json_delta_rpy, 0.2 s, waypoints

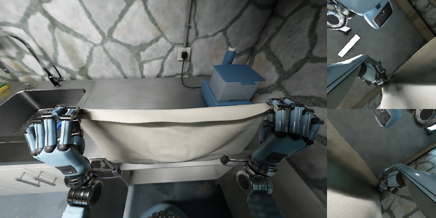R 327 -313 1180, 93 -26 27, -26 7 96, 0, tips 17 82 123, 25 93 127, 6 93 127, -11 91 122, -28 93 106. L 327 215 1180, 96 7 27, 27 2 -96, 0, tips 15 -81 126, 25 -91 128, 6 -93 127, -11 -90 122, -27 -93 106. Camera 115 -4 1400, 70 -4 -71, -5 -100 0

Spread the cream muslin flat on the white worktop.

{"right": {"position": {"x": 10.0, "y": -0.4, "z": 100.0}, "rotation": {"roll": -3.9, "pitch": -13.7, "yaw": 1.6}, "thumb": {"thumb_x": 0.4, "thumb_y": 7.1, "thumb_z": -1.5}, "index": {"index_x": -0.8, "index_y": -4.2, "index_z": -1.4}, "middle": {"middle_x": -0.2, "middle_y": -2.7, "middle_z": -0.4}, "ring": {"ring_x": 0.0, "ring_y": 0.3, "ring_z": 0.0}, "little": {"little_x": -0.4, "little_y": 0.9, "little_z": 0.0}}, "left": {"position": {"x": 9.8, "y": -0.4, "z": 100.0}, "rotation": {"roll": 1.2, "pitch": -14.2, "yaw": 0.3}, "thumb": {"thumb_x": 1.6, "thumb_y": -6.5, "thumb_z": -2.4}, "index": {"index_x": -1.4, "index_y": 5.2, "index_z": -1.9}, "middle": {"middle_x": 0.0, "middle_y": 1.6, "middle_z": -1.1}, "ring": {"ring_x": 0.0, "ring_y": 0.0, "ring_z": 0.1}}}
